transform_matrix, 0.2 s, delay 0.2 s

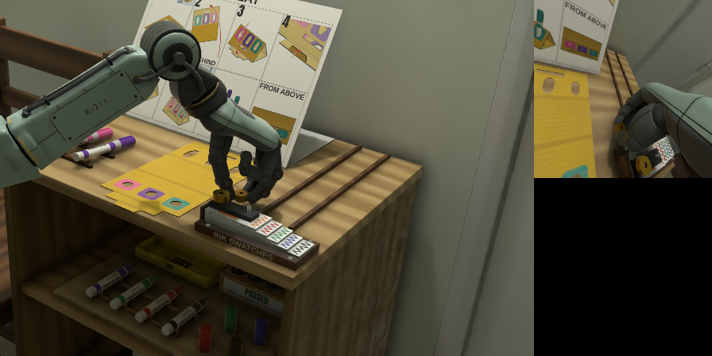R 574 -163 33, 0 0 -100, 91 -41 0, 15, tips 19 38 149, 31 72 150, 8 72 150, -13 50 69. Camera -122 -898 537, 65 63 -43, 73 -68 9
matrix: 0.414 0.910 0.000 0.574 0.910 -0.414 -0.003 -0.163 -0.003 0.002 -1.000 0.033; gripper: 0.015; thumb: 0.019 0.038 0.149; index: 0.031 0.072 0.150; middle: 0.008 0.072 0.150; ring: -0.013 0.050 0.069

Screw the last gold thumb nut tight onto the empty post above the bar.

matrix: 0.218 0.976 0.002 0.572 0.976 -0.218 -0.004 -0.167 -0.003 0.003 -1.000 0.067; gripper: 0.001; thumb: 0.021 0.058 0.143; index: 0.029 0.061 0.147; middle: 0.007 0.062 0.146; ring: -0.013 0.052 0.067
